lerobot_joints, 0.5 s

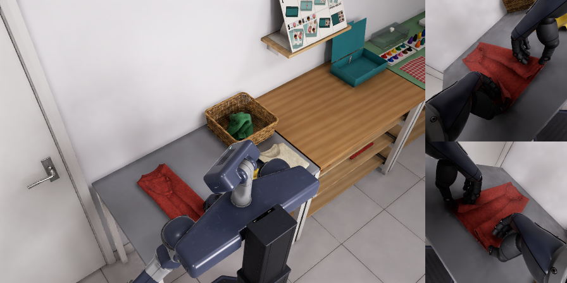R joints 86 44 -137 134 6 -65 47, 297 -77 820, -2 11 -99, 92 40 3, 26, tips 15 26 124, 21 67 125, 4 67 125, -12 68 122, -28 70 109. L joints 76 42 -139 134 -5 -74 63, 290 62 820, 0 -11 -99, -96 29 -3, 26, tips 15 -26 125, 21 -67 126, 4 -67 125, -13 -68 122, -27 -70 109. Torso joints 551. Base. Camera -525 524 2389, 55 -41 -73, -60 -80 0
{"right_j1.pos": 85.6, "right_j2.pos": 44.0, "right_j3.pos": -137.1, "right_j4.pos": 133.7, "right_j5.pos": 6.0, "right_j6.pos": -65.1, "right_j7.pos": 46.6, "right_grip.pos": 27, "right_thumb_x.pos": 15.0, "right_thumb_y.pos": 26.3, "right_thumb_z.pos": 124.1, "right_index_x.pos": 21.0, "right_index_y.pos": 67.2, "right_index_z.pos": 124.9, "right_middle_x.pos": 4.0, "right_middle_y.pos": 67.0, "right_middle_z.pos": 125.2, "right_ring_x.pos": -12.3, "right_ring_y.pos": 68.1, "right_ring_z.pos": 121.8, "right_little_x.pos": -27.8, "right_little_y.pos": 70.0, "right_little_z.pos": 109.4, "left_j1.pos": 76.4, "left_j2.pos": 41.8, "left_j3.pos": -139.2, "left_j4.pos": 133.9, "left_j5.pos": -4.7, "left_j6.pos": -73.8, "left_j7.pos": 62.6, "left_grip.pos": 27, "left_thumb_x.pos": 14.7, "left_thumb_y.pos": -26.4, "left_thumb_z.pos": 124.5, "left_index_x.pos": 21.0, "left_index_y.pos": -67.1, "left_index_z.pos": 125.5, "left_middle_x.pos": 4.3, "left_middle_y.pos": -67.4, "left_middle_z.pos": 125.4, "left_ring_x.pos": -12.7, "left_ring_y.pos": -67.9, "left_ring_z.pos": 121.7, "left_little_x.pos": -27.4, "left_little_y.pos": -69.8, "left_little_z.pos": 109.4, "t1.pos": 550.6, "forward.pos": 0.0, "left.pos": 0.0, "turn_left.pos": 0.0}

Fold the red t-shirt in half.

{"right_j1.pos": 85.6, "right_j2.pos": 43.9, "right_j3.pos": -137.5, "right_j4.pos": 132.8, "right_j5.pos": 5.6, "right_j6.pos": -64.3, "right_j7.pos": 46.8, "right_grip.pos": 28, "right_thumb_x.pos": 14.7, "right_thumb_y.pos": 26.2, "right_thumb_z.pos": 125.1, "right_index_x.pos": 21.0, "right_index_y.pos": 67.1, "right_index_z.pos": 125.0, "right_middle_x.pos": 4.0, "right_middle_y.pos": 67.2, "right_middle_z.pos": 124.9, "right_ring_x.pos": -12.4, "right_ring_y.pos": 68.1, "right_ring_z.pos": 121.9, "right_little_x.pos": -27.8, "right_little_y.pos": 69.8, "right_little_z.pos": 109.4, "left_j1.pos": 76.4, "left_j2.pos": 41.8, "left_j3.pos": -139.7, "left_j4.pos": 132.8, "left_j5.pos": -5.1, "left_j6.pos": -72.8, "left_j7.pos": 63.0, "left_grip.pos": 27, "left_thumb_x.pos": 15.7, "left_thumb_y.pos": -26.4, "left_thumb_z.pos": 124.5, "left_index_x.pos": 21.0, "left_index_y.pos": -67.0, "left_index_z.pos": 125.5, "left_middle_x.pos": 4.3, "left_middle_y.pos": -67.5, "left_middle_z.pos": 125.5, "left_ring_x.pos": -12.7, "left_ring_y.pos": -67.8, "left_ring_z.pos": 121.8, "left_little_x.pos": -27.3, "left_little_y.pos": -69.7, "left_little_z.pos": 109.4, "t1.pos": 550.3, "forward.pos": -0.1, "left.pos": -0.1, "turn_left.pos": 0.0}
